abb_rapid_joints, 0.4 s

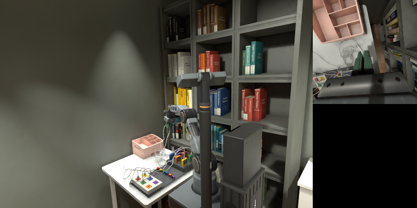R joints 28 35 64 9 62 -26, 612 -262 265, 37 -3 -93, -9 -100 0, 3. Torso joints 400. Base. Camera -495 832 762, 74 -65 -18, -67 -74 -6
MoveAbsJ [27.9,34.6,63.6,9.4,61.8,-25.6], vmax, fine, tool0;
g_MoveTo 3.0;
Set_torso [399.9];
Set_base [0.0,0.0,0.0];

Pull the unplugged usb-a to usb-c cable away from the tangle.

g_MoveTo 0.7;
